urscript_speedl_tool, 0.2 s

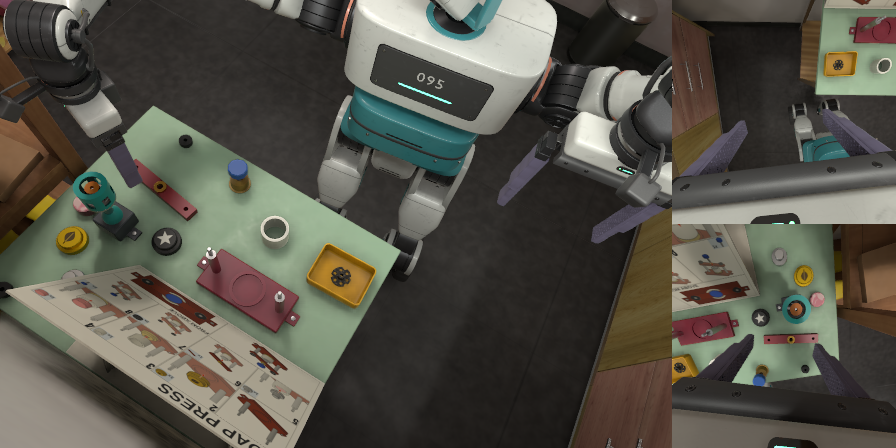R -288 683 419, 0 100 0, -66 0 75, 100. L 367 538 281, 0 100 0, -93 0 37, 128. Camera 1758, 11 90 42, 99 -12 0

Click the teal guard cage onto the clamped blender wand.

speedl(in_tool([-0.038, -0.010, -0.018, 0.00, 0.00, 0.00]), a=5) # right
rq_move(55) # right
speedl(in_tool([0.000, 0.000, 0.000, 0.00, 0.00, 0.00]), a=5) # left
rq_move(0) # left
